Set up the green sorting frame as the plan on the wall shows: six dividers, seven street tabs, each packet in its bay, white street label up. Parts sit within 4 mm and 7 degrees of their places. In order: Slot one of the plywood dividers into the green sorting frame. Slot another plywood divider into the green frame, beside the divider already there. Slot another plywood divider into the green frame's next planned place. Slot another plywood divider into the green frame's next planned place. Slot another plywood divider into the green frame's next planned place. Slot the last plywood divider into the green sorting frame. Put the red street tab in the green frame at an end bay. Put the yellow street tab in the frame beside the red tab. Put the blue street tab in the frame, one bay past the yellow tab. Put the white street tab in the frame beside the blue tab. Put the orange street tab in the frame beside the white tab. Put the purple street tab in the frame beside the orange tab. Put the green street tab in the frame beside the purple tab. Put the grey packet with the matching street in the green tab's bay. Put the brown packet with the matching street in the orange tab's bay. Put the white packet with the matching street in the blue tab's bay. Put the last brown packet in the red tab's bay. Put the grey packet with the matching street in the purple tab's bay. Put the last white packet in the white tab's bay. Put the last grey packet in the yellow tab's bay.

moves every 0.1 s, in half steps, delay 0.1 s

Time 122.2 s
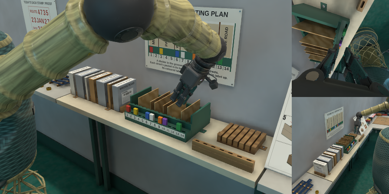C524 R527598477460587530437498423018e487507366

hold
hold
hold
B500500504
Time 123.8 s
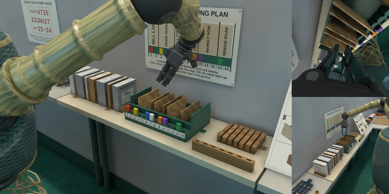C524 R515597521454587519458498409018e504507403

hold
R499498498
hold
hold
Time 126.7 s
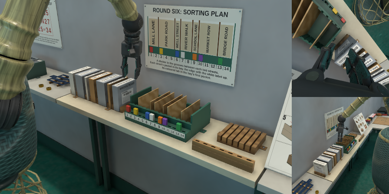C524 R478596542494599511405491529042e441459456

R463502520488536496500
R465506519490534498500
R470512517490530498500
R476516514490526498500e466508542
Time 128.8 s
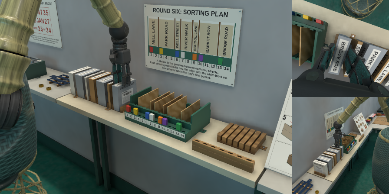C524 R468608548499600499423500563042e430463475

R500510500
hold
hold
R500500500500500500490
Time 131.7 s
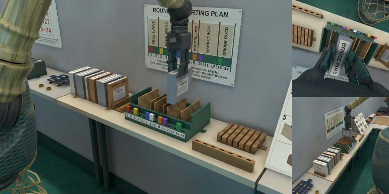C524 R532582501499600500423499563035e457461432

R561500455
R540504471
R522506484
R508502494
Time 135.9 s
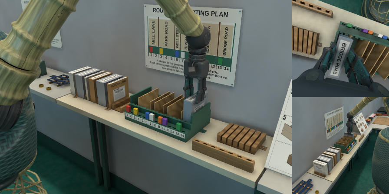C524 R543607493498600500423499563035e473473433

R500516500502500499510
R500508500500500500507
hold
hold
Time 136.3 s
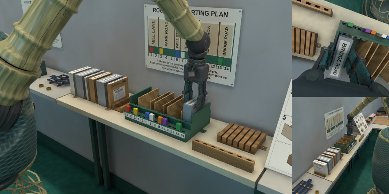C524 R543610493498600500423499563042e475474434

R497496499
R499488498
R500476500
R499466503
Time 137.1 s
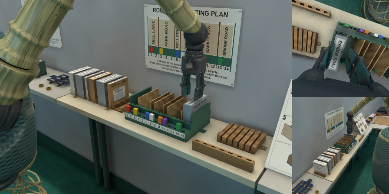C524 R540602495498600500423499563042e470470433

R421498559
R412500565
R411500567
R409500568
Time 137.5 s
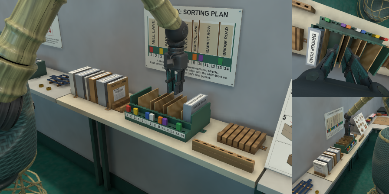C524 R523602508499600500423499563020e462466441

R409498568
R407498569
R408500566
R411500567
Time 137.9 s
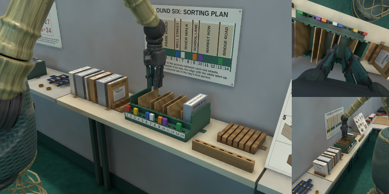C524 R501602524499600499423500563020e448462455

R411500567
R408500566
R408498566500498500500
R409498568
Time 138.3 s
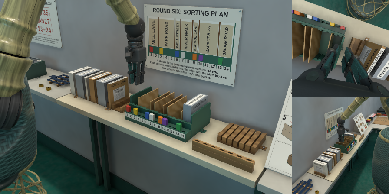C524 R481602539500600499422500563020e436461465

R411500567
R419502560e464504532
R430502551e482504520
R454504534e504504509
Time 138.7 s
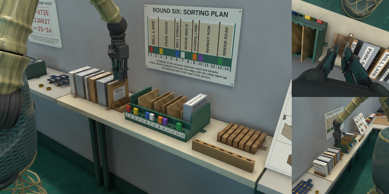C524 R465602551500600499422501563020e428461472

R474506520e514504503
R490504508e513504499
R497502503
hold
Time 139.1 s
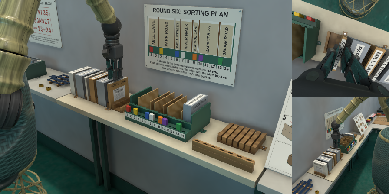C524 R459603555499600499422500563020e428462474

hold
hold
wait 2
R500504500
R500512500500502500500
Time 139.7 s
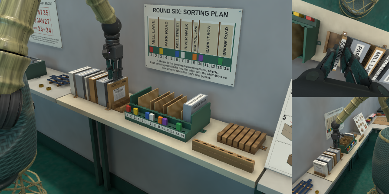C524 R459603555499600499422500563020e429463474

R500522500
R500526500
R500524500
R500516500
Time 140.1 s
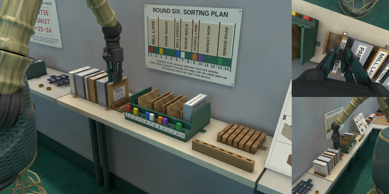C524 R460608555499600499423500563020e430465477

R500508500
hold
hold
R500500500502500499490
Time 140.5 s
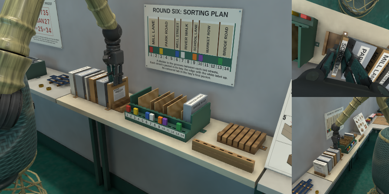C524 R460610555499600499423500563020e430465478

hold
R498500501500500500500
hold
R500498500
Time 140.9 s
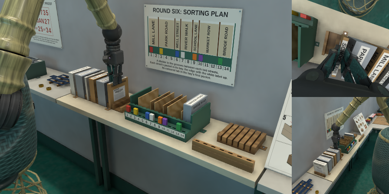C524 R460610555499600500423500563014e430465478

R500486500500500500496
R500472500
R500446500
R503422497
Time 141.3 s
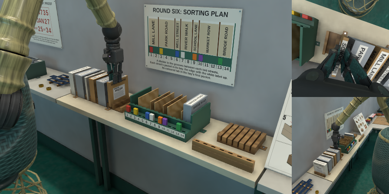C524 R460605555499600500423500563013e428462474

R517410489
R535412475
R560432458
R579454446
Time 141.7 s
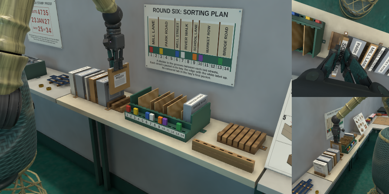C524 R463589552500600500423500563013e427458464

R589476437
R591492436
R592498434
R590500435
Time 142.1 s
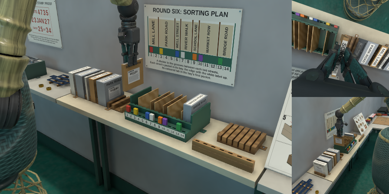C524 R484582537499600500423499563013e438456449

R592500434e549508456
R592500434e549512456
R594500433e545512457
R589500437e543514463
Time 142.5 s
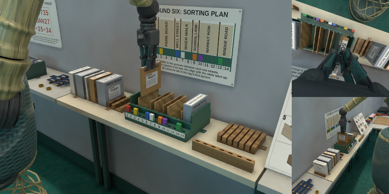C524 R505582523499600500423499563013e449458439

R580500443e538514467
R570502449e532512472
R546504466e524510484
R527506482e515506494
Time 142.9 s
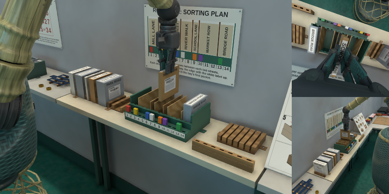C524 R521583511499600500423499563013e457461432

R510506494e506504500
R502502499e501502502
Re499500503
hold
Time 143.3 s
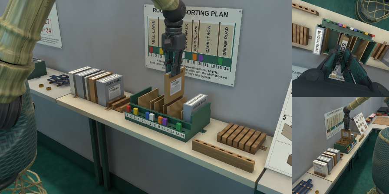C524 R524584509499600500423499563013e458462432

hold
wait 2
R501500497
R503504497
R503508497
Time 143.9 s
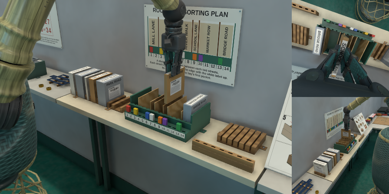C524 R524584509499600500423500563013e458462432

R502510499
R500510500
R500510500
R500508500
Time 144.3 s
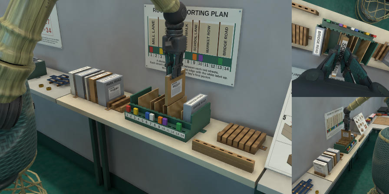C524 R524586508499600500423499563013e459462433

hold
R498498501
hold
hold
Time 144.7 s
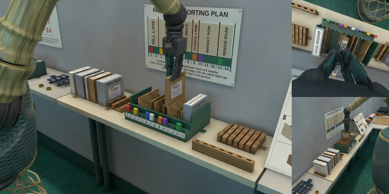C524 R524587508499600500423499563013e459463433

hold
R500508500
R500520500
R500538500
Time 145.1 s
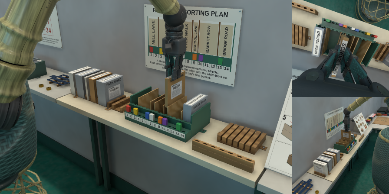C524 R524589508499600500423499563013e460463434

R500554500
R500564500
R499564498500498500500
R497554499
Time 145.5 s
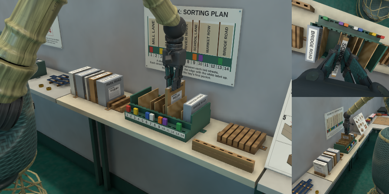C524 R524602508499600500422499563013e465467438

R498538501
R500526500
R500518500500500500510
R500508500500500500507
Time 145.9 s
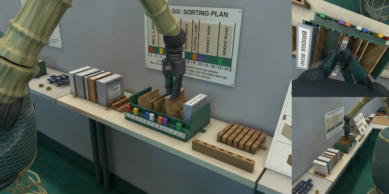C524 R524609508499600500422499563014e468470441

hold
hold
R498498501
R498490501e500498489
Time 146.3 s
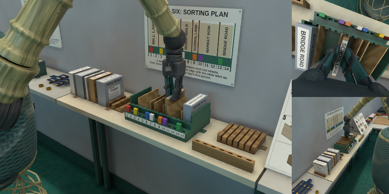C524 R524609508499600500422499563021e468470441

R498478501
R498468501
R495464504
R479474517
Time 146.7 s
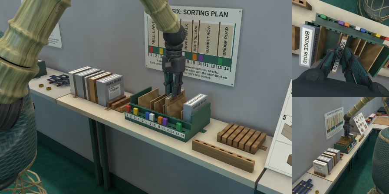C524 R524603509499600500422499563021e465468438

R460486529
R440494544
R424498557
R416500563
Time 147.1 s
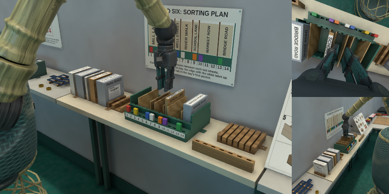C524 R512602518499600500422500563021e458465445

R416500563
R416500563
R416500563
R414500564
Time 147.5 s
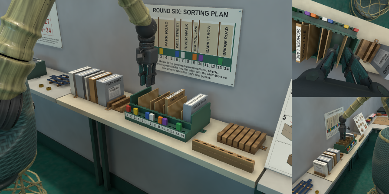C524 R493602532500600499422500563021e448463456

R414500564e462496539
R416500563
R416500563
R416500563
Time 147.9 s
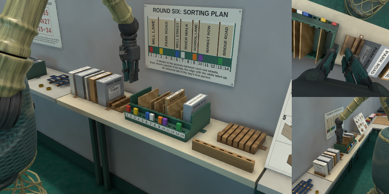C524 R475602545500600499422500563021e438462466

R417498565
R417498565
R416500563e473508533
R415502561e505514522
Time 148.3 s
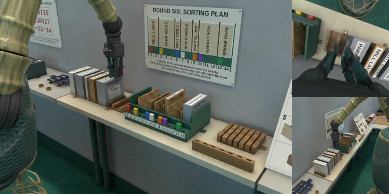C524 R456602560500600499422500563021e429463475

R418500562e516518522
R419500562e515520526
R418500562e515522531
R426500557e510522530
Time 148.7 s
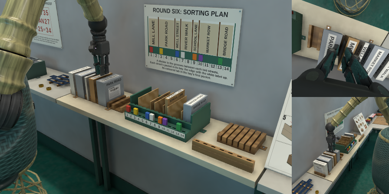C524 R438602573500600499422500563021e431467481

R437502548e511522528
R457504531e515518520
R476506516e515512511
R492504506e510508504
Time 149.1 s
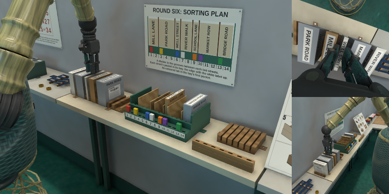C524 R428602581500600499422500563021e433471486

R496502502
hold
hold
hold
hold
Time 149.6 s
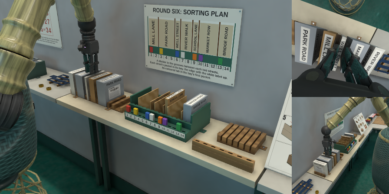C524 R427603581499600500422500563021e433471486

hold
R502506499
R503512501
R501520502
R500526500e515514511
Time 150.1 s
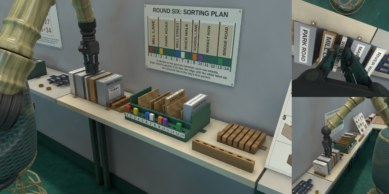C524 R428605581499600500422500563021e433473488

R500524500e527516508
R500518500500502500500e524514505
R500510500e512508504
Re504502500
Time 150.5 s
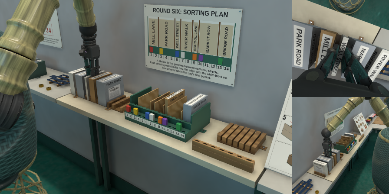C524 R428609581499600500422500563021e438475489

hold
R499500498500500500490
hold
hold
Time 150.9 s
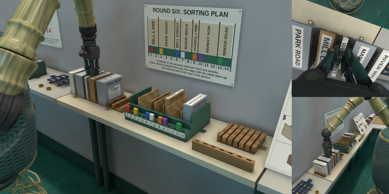C524 R428609581499600500423500563015e438475489

hold
R500498500
R500488500500500500496
R500472500
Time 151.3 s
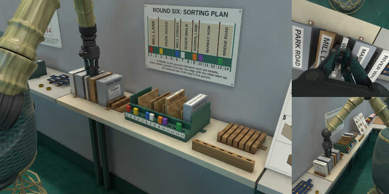C524 R428609581499600499423500563013e438475489

R500444500
R500420500
R500402500e499470455
R501394502e500472452
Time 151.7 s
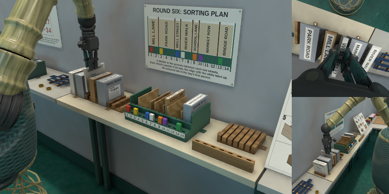C524 R428593581500600500422500563013e437469481

R504408498e498476460
R508426494e501480465
R530450479
R554472463
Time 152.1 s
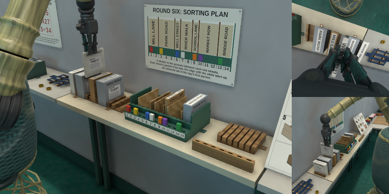C524 R431576579500600500423500563013e438465472

R575488445
R586496436e548494439
R589500433e551498435
R589500433e545500436
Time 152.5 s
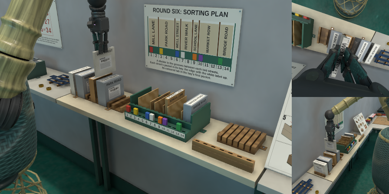C524 R449575566499600500422499563013e448463458

R591500432e543500437
R589498433e541502437
R589500433e539504438
R592500434e537508437
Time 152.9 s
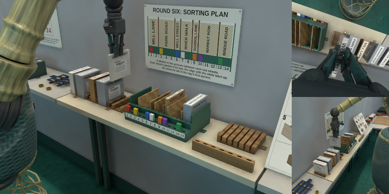C524 R468575551499600500422499563013e458464444

R592498434e537510437
R589498433e535512438
R589498433e534512441
R589500433e532514441
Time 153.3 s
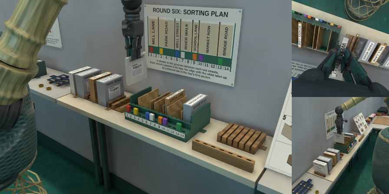C524 R488575536499600500422499563013e466467430

R589502433e533516443
R586508436e531520448
R573522446e528520463
R553536461e526520479
